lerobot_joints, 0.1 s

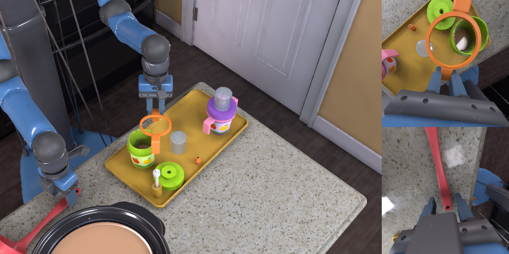R joints 11 12 88 0 -99 71, 500 -296 37, 0 0 -100, -99 -15 0, 50. L joints -19 15 99 5 -106 157, 511 47 123, 10 -12 -99, -69 -72 1, 23. Torso joints 845. Base. Camera 1183 -583 1157, -41 49 -77, 73 68 4
{"right_j1.pos": 10.9, "right_j2.pos": 11.5, "right_j3.pos": 87.7, "right_j4.pos": 0.0, "right_j5.pos": -99.2, "right_j6.pos": 70.6, "right_grip.pos": 53, "left_j1.pos": -19.2, "left_j2.pos": 14.5, "left_j3.pos": 98.8, "left_j4.pos": 4.6, "left_j5.pos": -105.6, "left_j6.pos": 156.8, "left_grip.pos": 24, "t1.pos": 845.0, "forward.pos": 0.0, "left.pos": 0.0, "turn_left.pos": 0.0}

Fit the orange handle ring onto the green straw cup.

{"right_j1.pos": 10.9, "right_j2.pos": 11.5, "right_j3.pos": 87.8, "right_j4.pos": 0.1, "right_j5.pos": -99.2, "right_j6.pos": 70.6, "right_grip.pos": 53, "left_j1.pos": -25.3, "left_j2.pos": 18.7, "left_j3.pos": 92.6, "left_j4.pos": 1.1, "left_j5.pos": -109.1, "left_j6.pos": 164.7, "left_grip.pos": 13, "t1.pos": 845.0, "forward.pos": 0.0, "left.pos": 0.1, "turn_left.pos": 0.0}
